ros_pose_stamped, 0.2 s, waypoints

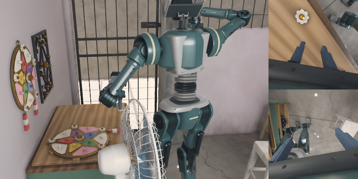R 285 -304 455, 0 0 -100, 0 -100 0, 110. L 291 290 76, -1 1 -100, -96 -29 0, 42. Base. Camera -1118 868 753, 84 -42 -34, -45 -89 -1
right_pose: {position: {x: 0.2846, y: -0.3038, z: 0.4552}, orientation: {x: 1.000, y: -0.001, z: 0.000, w: 0.000}}
right_gripper: {position: 0.1100}
left_pose: {position: {x: 0.2912, y: 0.2896, z: 0.0764}, orientation: {x: -0.802, y: 0.597, z: 0.005, w: 0.001}}
left_gripper: {position: 0.0423}
base: {forward: 0.0000, left: 0.0000, turn_left: 0.000}

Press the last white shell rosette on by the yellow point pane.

right_pose: {position: {x: 0.2846, y: -0.3038, z: 0.4550}, orientation: {x: 1.000, y: -0.001, z: 0.000, w: 0.000}}
left_pose: {position: {x: 0.3344, y: 0.2571, z: 0.0684}, orientation: {x: -0.750, y: 0.662, z: 0.001, w: 0.000}}
base: {forward: 0.0001, left: 0.0000, turn_left: 0.000}
